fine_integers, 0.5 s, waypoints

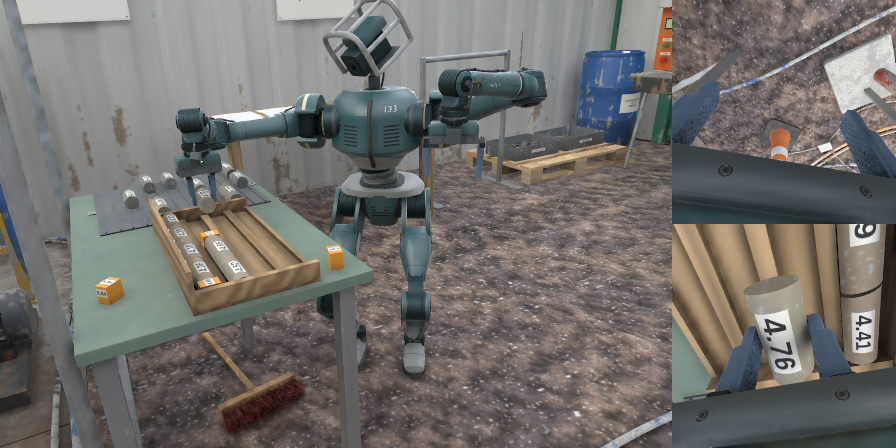R 519 -394 95, -2 0 -100, 63 -78 -1, 42. L 479 251 164, 0 0 -100, 0 100 0, 110. Base. Camera 1686 241 507, -91 -22 -37, -21 98 -5
51937,-39402,9542,-29567,-10504,242,4157,47857,25097,16381,3,31414,12,11000,0,0,0

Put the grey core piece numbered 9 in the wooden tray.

58127,-37125,9538,-29608,-10553,130,3172,47840,25110,16353,2,31418,-2,11000,17,7,0
